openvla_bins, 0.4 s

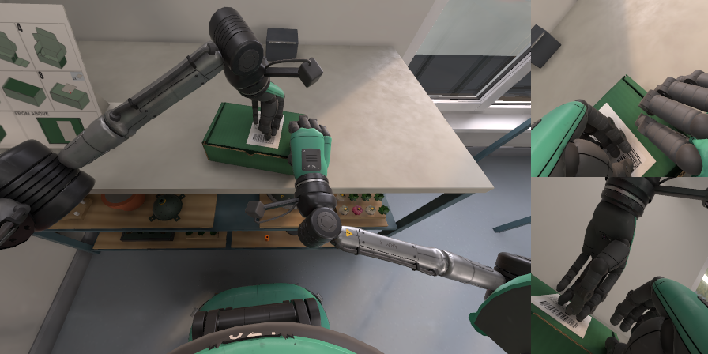R 65 -89 457, -2 -39 92, 1 -92 -38, 14, tips 16 35 123, 21 64 125, 4 64 125, -12 64 122, -27 66 110. L 10 -104 466, -3 70 72, -40 65 -65, 7, tips 15 -36 124, 21 -57 126, 4 -60 127, -12 -58 122, -27 -60 109. Base. Head -6 46. Camera 1206, 2 -53 -84

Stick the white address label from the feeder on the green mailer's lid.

128 128 128 128 128 128 98 128 125 128 128 128 128 128 128 128 128 128 128 128 128 128 114 136 122 128 128 128 18 128 128 128 128 128 128 129 130 127 128 128 128 128 128 128 128 128 128 128 128
